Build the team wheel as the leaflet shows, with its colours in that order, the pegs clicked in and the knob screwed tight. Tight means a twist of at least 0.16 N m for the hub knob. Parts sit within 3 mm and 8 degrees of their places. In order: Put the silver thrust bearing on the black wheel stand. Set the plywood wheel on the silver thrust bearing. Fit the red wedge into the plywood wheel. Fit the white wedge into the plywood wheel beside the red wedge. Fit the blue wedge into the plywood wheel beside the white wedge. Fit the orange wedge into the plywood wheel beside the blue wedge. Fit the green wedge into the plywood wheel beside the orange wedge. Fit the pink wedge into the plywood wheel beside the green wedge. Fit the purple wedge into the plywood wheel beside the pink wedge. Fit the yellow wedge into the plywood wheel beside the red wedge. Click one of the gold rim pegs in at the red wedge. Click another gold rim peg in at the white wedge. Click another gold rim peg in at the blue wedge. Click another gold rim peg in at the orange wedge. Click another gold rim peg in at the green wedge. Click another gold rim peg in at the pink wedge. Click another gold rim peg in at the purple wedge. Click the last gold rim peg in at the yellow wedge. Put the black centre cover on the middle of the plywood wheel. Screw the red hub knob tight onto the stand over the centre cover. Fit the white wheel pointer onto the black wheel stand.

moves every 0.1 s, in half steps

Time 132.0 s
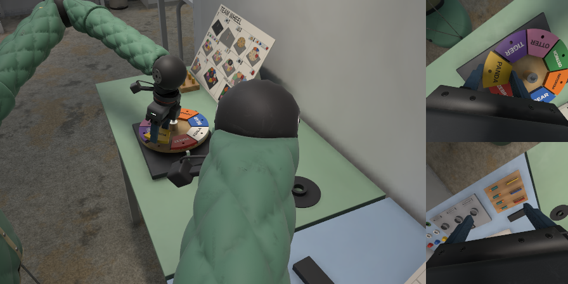C537 R511607330500600500485500599110e478583213 L460657470478597510540500592056e378587547

L498516499
L498524499
L498522499
L498518499
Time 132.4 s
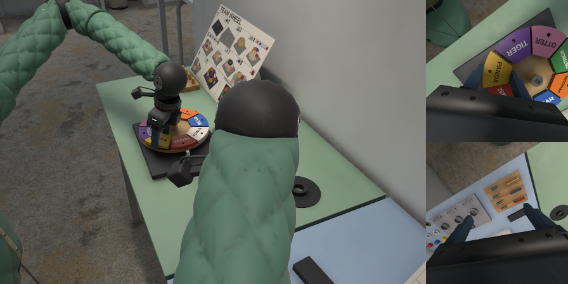C537 R512607330500600500485500599110e478583213 L460662470477597510540500592056e379589547

L498512499
L499506502
L501502506
L501500506e508494496
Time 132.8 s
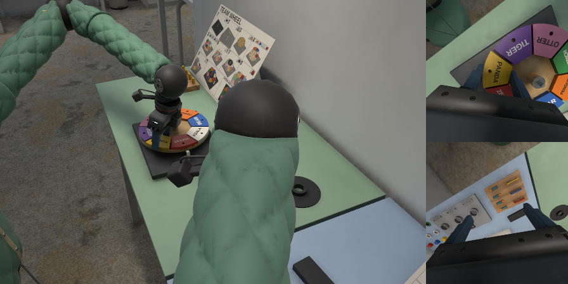C537 R511607330500600500485500599110e478583213 L460664470477597510540500592056e379590547

L500498503
L500498500
hold
hold
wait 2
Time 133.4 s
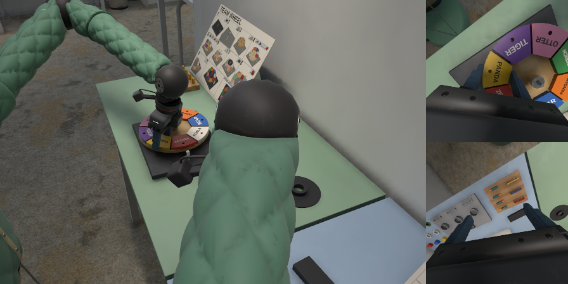C537 R511607330500600500485500599110e478583213 L460664471477597510539500592056e379589547

L496492495500498500500
L496486492
L495492494
L497502498
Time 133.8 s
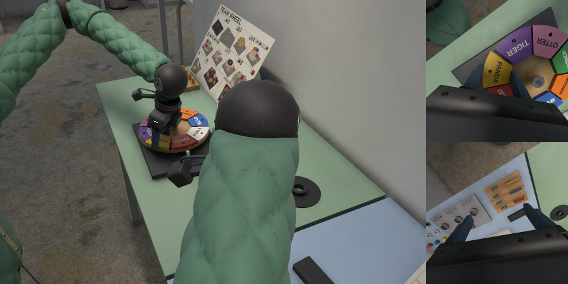C537 R511607330500600500485500599110e478583213 L460663470477597510539500592056e379589547

L499506502
L502502504
L501500506
L499498504
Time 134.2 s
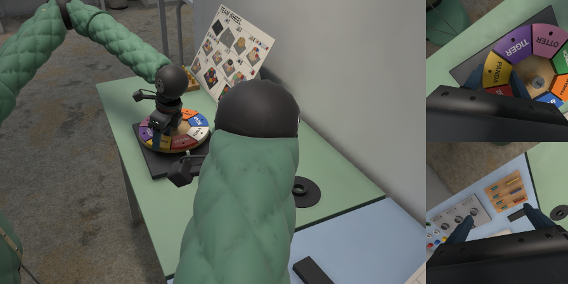C537 R511607330500600500485500599110e478583213 L460664471477597510539500592056e379589547

L499498502
hold
L498500499
hold
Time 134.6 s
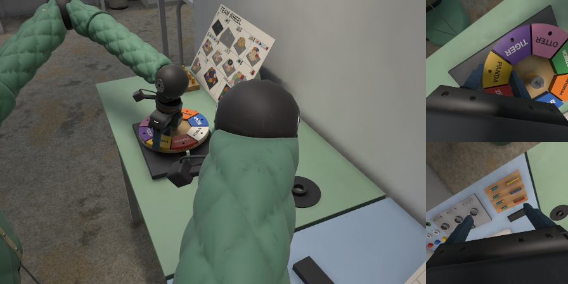C537 R511607330500600500485500599110e478583213 L460664471477597510539500592056e379590547

hold
hold
L498498499500500500513
hold
hold
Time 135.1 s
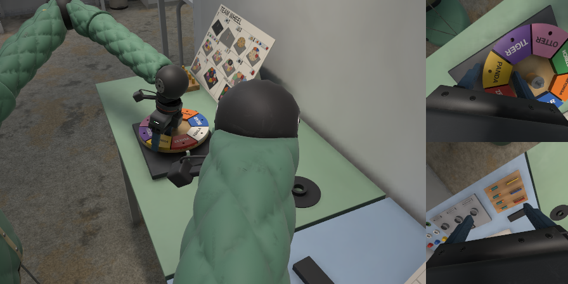C537 R512607330500600500485500599110e478583213 L460664471477597510539500592069e379590547

hold
L498492499
L498482499
L502460511498500499500
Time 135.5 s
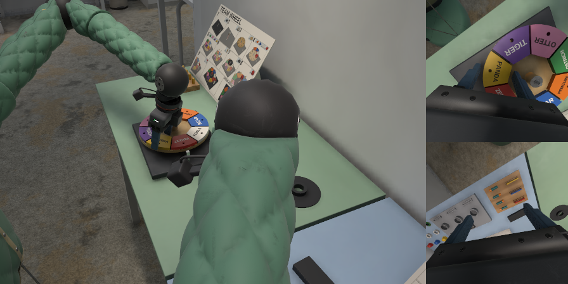C537 R511607330500600500485500599110e478583213 L460662471477597510539500592069e379589547

L507432530498500496500
L516426562499500494500e462494507
L523444595498500493500e453506509
L529468620498500493500e450520512
